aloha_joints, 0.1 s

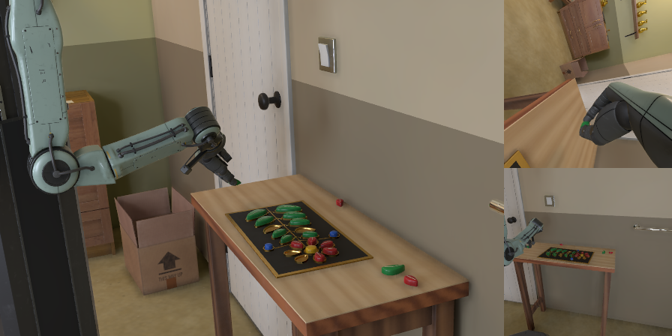R joints -62 -10 113 44 -74 -108, 153 437 65, 20 56 -80, -92 39 5, 0, tips 19 44 149, 21 71 151, 8 53 79, -14 50 70. Torso joints 726. Base. Camera 1219 -773 575, -60 74 -29, 79 61 -7
[-1.076, -0.167, 1.968, 0.776, -1.299, -1.882, 0.00, 0.019, 0.044, 0.149, 0.021, 0.071, 0.151, 0.008, 0.053, 0.079, -0.014, 0.050, 0.070, 0.726, 0.000, 0.000, 0.000]

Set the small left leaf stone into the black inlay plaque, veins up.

[-1.078, -0.142, 1.958, 0.762, -1.290, -1.649, 0.00, 0.020, 0.052, 0.147, 0.022, 0.062, 0.148, 0.008, 0.054, 0.076, -0.014, 0.051, 0.068, 0.726, 0.000, 0.000, 0.000]
